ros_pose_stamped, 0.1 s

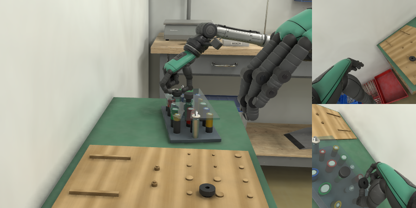R 550 -409 897, 0 0 -100, 93 38 0, 20, tips 17 23 107, 17 70 108, 7 45 63, -10 43 56, -22 42 51. L 441 295 1094, 0 1 -100, -100 1 0, 96, tips 15 12 123, 21 -106 124, 4 -106 125, -13 -107 122, -28 -104 102. Base. Camera 603 702 1227, 1 -95 -31, -100 -1 1
right_pose: {position: {x: 0.5498, y: -0.4091, z: 0.8974}, orientation: {x: 0.558, y: 0.830, z: -0.001, w: 0.001}}
right_gripper: {position: 0.0201}
right_thumb: {thumb_x: 0.0168, thumb_y: 0.0226, thumb_z: 0.1068}
right_index: {index_x: 0.0170, index_y: 0.0700, index_z: 0.1075}
right_middle: {middle_x: 0.0066, middle_y: 0.0454, middle_z: 0.0629}
right_ring: {ring_x: -0.0103, ring_y: 0.0425, ring_z: 0.0562}
right_little: {little_x: -0.0221, little_y: 0.0419, little_z: 0.0513}
left_pose: {position: {x: 0.4406, y: 0.2949, z: 1.0940}, orientation: {x: -0.705, y: 0.710, z: 0.003, w: 0.001}}
left_gripper: {position: 0.0960}
left_thumb: {thumb_x: 0.0151, thumb_y: 0.0120, thumb_z: 0.1231}
left_index: {index_x: 0.0211, index_y: -0.1057, index_z: 0.1242}
left_middle: {middle_x: 0.0040, middle_y: -0.1062, middle_z: 0.1253}
left_ring: {ring_x: -0.0125, ring_y: -0.1069, ring_z: 0.1215}
left_little: {little_x: -0.0281, little_y: -0.1044, little_z: 0.1022}
base: {forward: 0.0000, left: 0.0000, turn_left: 0.000}

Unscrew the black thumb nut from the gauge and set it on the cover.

right_pose: {position: {x: 0.5501, y: -0.4147, z: 0.9043}, orientation: {x: 0.590, y: 0.808, z: -0.001, w: 0.001}}
right_gripper: {position: 0.0251}
right_thumb: {thumb_x: 0.0160, thumb_y: 0.0191, thumb_z: 0.1067}
right_index: {index_x: 0.0160, index_y: 0.0748, index_z: 0.1078}
right_middle: {middle_x: 0.0066, middle_y: 0.0439, middle_z: 0.0684}
right_ring: {ring_x: -0.0103, ring_y: 0.0410, ring_z: 0.0602}
right_little: {little_x: -0.0216, little_y: 0.0404, little_z: 0.0538}
base: {forward: 0.0000, left: -0.0001, turn_left: 0.000}
